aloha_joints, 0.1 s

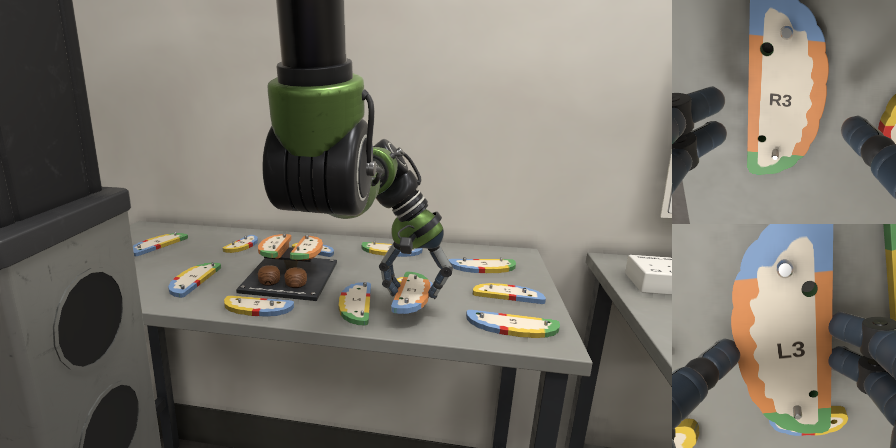R joints 4 1 84 -40 -86 -84, 463 -315 51, 3 1 -100, 10 99 1, 53, tips 0 -36 145, 12 34 146, -12 34 147. L joints 30 -4 89 24 -52 141, 450 396 51, -1 0 -100, 100 1 -1, 70, tips 0 44 145, 12 -43 146, -12 -43 147. Torso joints 778. Base. Camera -372 -348 452, 93 20 -32, 21 -98 0
[0.525, -0.076, 1.558, 0.411, -0.903, 2.461, 0.56, 0.000, 0.044, 0.145, 0.012, -0.043, 0.146, -0.012, -0.043, 0.147, 0.066, 0.016, 1.461, -0.691, -1.494, -1.461, 0.42, 0.000, -0.036, 0.145, 0.012, 0.034, 0.146, -0.012, 0.034, 0.147, 0.778, 0.000, 0.000, 0.000]

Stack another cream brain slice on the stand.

[0.525, -0.076, 1.557, 0.411, -0.903, 2.462, 0.56, 0.000, 0.044, 0.145, 0.012, -0.043, 0.146, -0.012, -0.043, 0.147, -0.023, 0.024, 1.559, -0.629, -1.750, -1.095, 0.30, 0.000, -0.023, 0.142, 0.012, 0.024, 0.145, -0.012, 0.023, 0.145, 0.778, 0.000, 0.000, 0.000]
